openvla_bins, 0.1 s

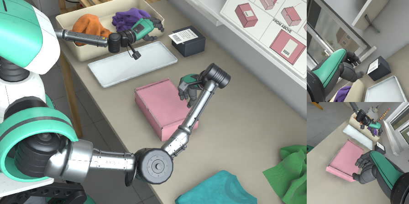R 114 -5 1325, -8 71 70, -42 -66 62, 26, tips 15 27 124, 21 68 125, 4 67 125, -12 68 122, -28 70 109. L 19 -291 1632, 53 5 85, -57 76 31, 26, tips 15 -26 124, 21 -67 125, 4 -67 125, -13 -68 121, -28 -70 109. Base. Camera 1871, 1 -71 -70

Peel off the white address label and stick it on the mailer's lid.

127 128 129 127 128 126 68 128 128 128 128 128 128 128 128 128 128 128 128 128 128 128 128 127 131 128 128 128 69 128 128 128 128 128 128 128 128 128 128 128 128 128 128 128 128 128 128
